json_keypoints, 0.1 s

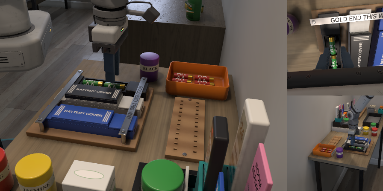R 372 -345 68, -1 0 -100, -33 -94 0, 26. Camera 350 -929 376, 14 83 -53, 99 -15 2
{"arm": {"points": [372.3, -345.1, 187.6, 379.2, -323.3, 67.5, 364.1, -366.5, 67.6]}}

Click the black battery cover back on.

{"arm": {"points": [347.7, -373.0, 198.3, 359.5, -336.8, 78.2, 334.3, -408.6, 78.3]}}
